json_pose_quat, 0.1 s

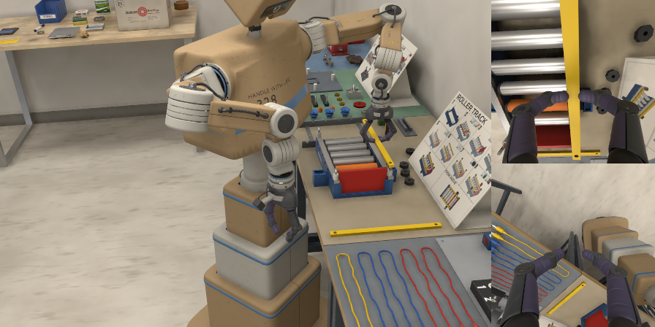R 342 -327 186, 0 0 -100, -98 18 0, 27, tips 0 -22 146, 0 21 147. L 252 357 108, -2 1 -100, 73 68 0, 12, tips 0 15 130, 0 -14 130. Base. Camera 964 -1164 995, -57 65 -50, 77 63 -5
{"right": {"position": [0.342, -0.327, 0.186], "rotation": [0.001, -0.640, 0.769, 0.000], "gripper": 0.027, "thumb": [0.000, -0.022, 0.146], "index": [0.000, 0.021, 0.147]}, "left": {"position": [0.252, 0.357, 0.108], "rotation": [0.010, -0.400, -0.917, -0.004], "gripper": 0.012, "thumb": [0.000, 0.015, 0.130], "index": [0.000, -0.014, 0.130]}, "base": [0.000, 0.000, 0.000]}

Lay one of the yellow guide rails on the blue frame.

{"left": {"position": [0.254, 0.358, 0.107], "gripper": 0.000, "thumb": [0.000, -0.001, 0.118], "index": [0.000, 0.009, 0.117]}}
